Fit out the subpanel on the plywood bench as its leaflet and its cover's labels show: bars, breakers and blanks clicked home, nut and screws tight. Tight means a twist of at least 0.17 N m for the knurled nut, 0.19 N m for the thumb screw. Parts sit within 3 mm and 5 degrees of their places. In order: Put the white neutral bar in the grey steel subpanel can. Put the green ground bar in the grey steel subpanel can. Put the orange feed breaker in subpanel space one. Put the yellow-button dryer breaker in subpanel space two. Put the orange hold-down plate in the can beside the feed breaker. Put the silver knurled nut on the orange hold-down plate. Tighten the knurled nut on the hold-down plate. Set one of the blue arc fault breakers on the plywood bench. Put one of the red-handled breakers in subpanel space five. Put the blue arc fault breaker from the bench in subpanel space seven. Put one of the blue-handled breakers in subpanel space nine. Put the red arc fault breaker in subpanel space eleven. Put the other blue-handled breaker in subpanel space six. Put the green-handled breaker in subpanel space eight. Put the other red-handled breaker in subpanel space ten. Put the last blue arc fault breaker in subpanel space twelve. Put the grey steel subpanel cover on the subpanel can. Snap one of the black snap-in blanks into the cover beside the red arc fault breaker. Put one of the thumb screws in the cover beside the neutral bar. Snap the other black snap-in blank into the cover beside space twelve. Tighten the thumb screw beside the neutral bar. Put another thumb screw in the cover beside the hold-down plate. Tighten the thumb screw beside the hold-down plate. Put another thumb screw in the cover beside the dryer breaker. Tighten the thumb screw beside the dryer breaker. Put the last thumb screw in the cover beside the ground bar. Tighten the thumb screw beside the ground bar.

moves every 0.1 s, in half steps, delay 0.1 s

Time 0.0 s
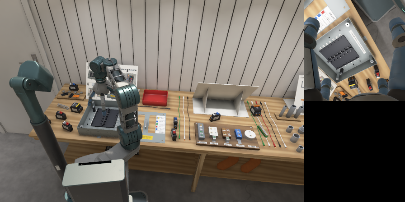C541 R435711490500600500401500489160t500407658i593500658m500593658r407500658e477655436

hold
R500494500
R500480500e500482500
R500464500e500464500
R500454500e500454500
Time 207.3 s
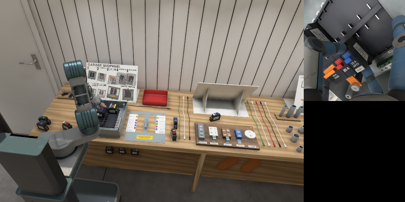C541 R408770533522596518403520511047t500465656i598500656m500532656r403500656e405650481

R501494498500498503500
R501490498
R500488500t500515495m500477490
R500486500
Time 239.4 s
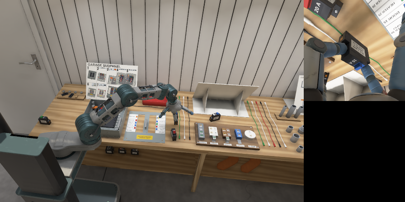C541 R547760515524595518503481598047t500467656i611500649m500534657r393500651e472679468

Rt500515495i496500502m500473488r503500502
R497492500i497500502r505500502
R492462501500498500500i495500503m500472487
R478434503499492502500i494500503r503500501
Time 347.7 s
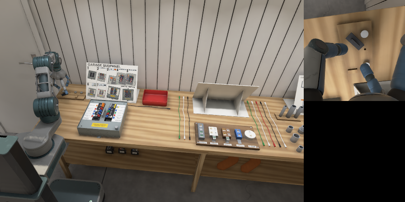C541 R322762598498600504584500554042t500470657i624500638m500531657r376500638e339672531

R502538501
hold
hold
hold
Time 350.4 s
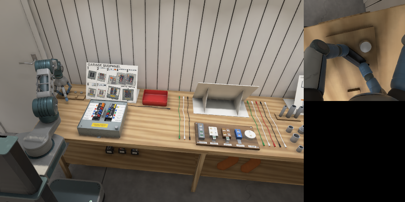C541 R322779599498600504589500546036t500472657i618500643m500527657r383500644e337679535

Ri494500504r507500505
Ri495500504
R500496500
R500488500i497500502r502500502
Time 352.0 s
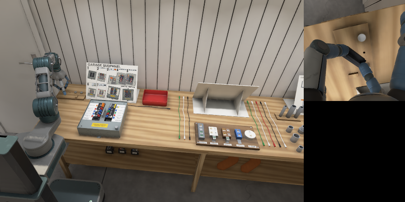C541 R322758599498600504589500546035t500472657i609500649m500527657r391500649e340670529

R555460454500510500500
R574484439498514499500
R584494434497514500500
R586498430497514500500
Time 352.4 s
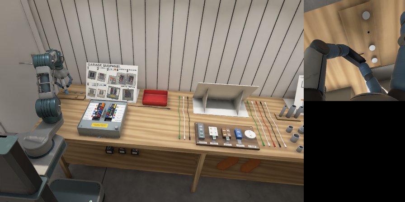C541 R337753587498600505592500538035t500472657i609500649m500527657r391500649e349660518

R584500429498514499500
R584500429498516499500
R586500430498516499500
R588500432498514499500
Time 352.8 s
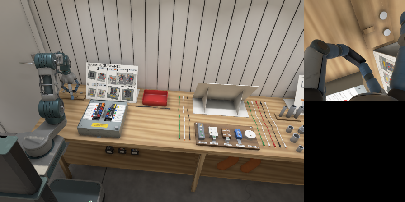C541 R355753572499600505596499528035t500472657i609500649m500527657r391500649e360652506

R586498430498514499500
R584498429498516499500
R586500430497516500500
R586500430497514500500
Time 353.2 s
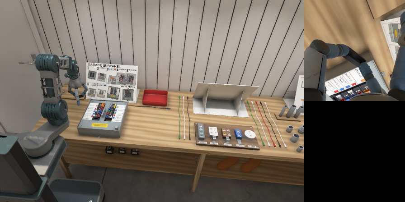C541 R374753557500600505599499517035t500472657i609500649m500527657r391500649e368648494

R586500430498514499500
R584500429498514499500
R586500430498516499500
R588500432498516499500
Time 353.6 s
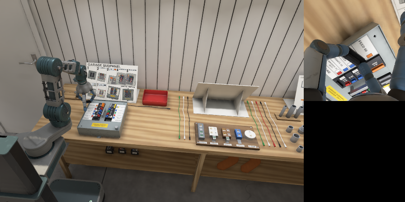C541 R392753541501600504600499506035t500472657i609500649m500527657r391500649e375646482

R586500430498514499500e533498452
R584500429498514499500
R586500430498516499500
R585498432500516497500
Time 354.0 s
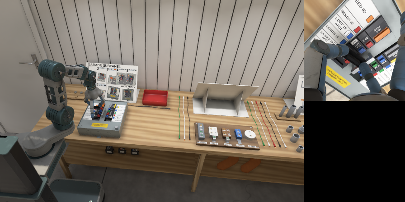C541 R411753526502600504600498495035t500472657i609500649m500527657r391500649e382646472

R583500431500514497500
R574508439498514499500
R559520452500512500500
R534540473
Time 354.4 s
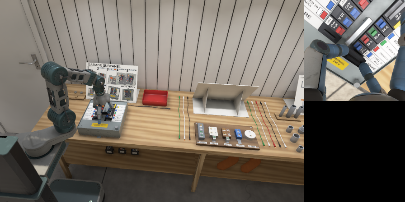C541 R426755514503600504599498485035t500472657i609500649m500527657r391500649e388646468

R513552490
R501538498498500499500
R500514500
hold
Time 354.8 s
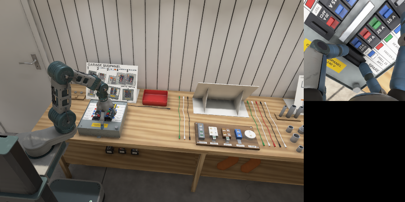C541 R428762512503600503599497485035t500472657i609500649m500527657r391500649e392647471

hold
R499500502
R499504502
R499506504500502497500
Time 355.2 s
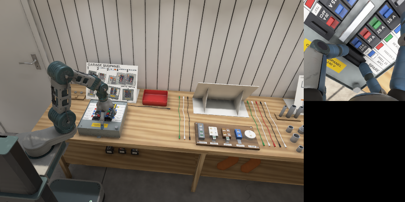C541 R428762512503600503599497485035t500472657i609500649m500527657r391500649e392647472

R500510503
R499510502
R500510500
R500510500
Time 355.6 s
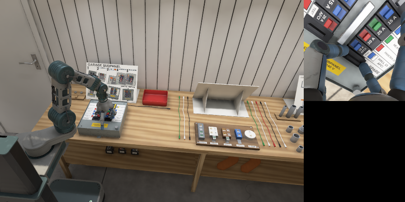C541 R428765513505600503599496484035t500472657i609500649m500527657r391500649e392647473

R500510500
R500510500
R500510500m500497499
R500512500i501500500r499500500
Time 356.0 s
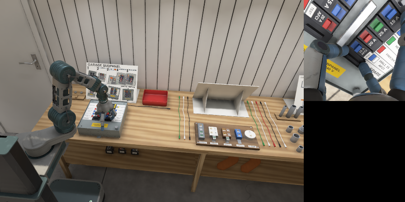C541 R428766513505600503599496484035t500472657i609500649m500526656r391500649e393648474

R500516500i501500499
R500520500m500497499
R502500501
R503498500i499500500r501500500
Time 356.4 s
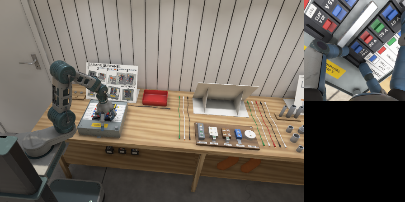C541 R428766513504600503599496484035t500473657i610500649m500527656r389500649e393648474

Ri499500501
hold
hold
hold
R500500500
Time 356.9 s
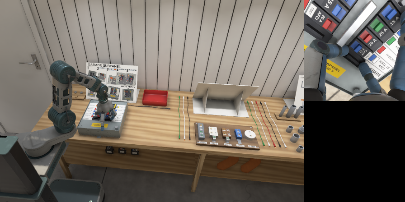C541 R428766513504600503599496484035t500472657i609500649m500526656r391500649e393648474

Rr500500501
R500498500
hold
Rr499500499
Rr497500498
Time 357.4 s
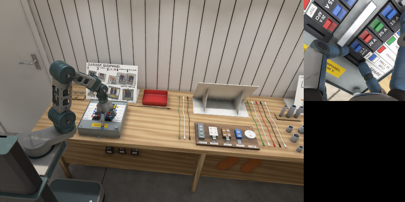C541 R428766513504600503599496484033t500473657i609500649m500524656r390500649e393648474

Ri501500500m500499500
Ri501500499r499500499
Ri501500499r497500498
R500504500i502500498
R501508498500500503500i501500499r499500499
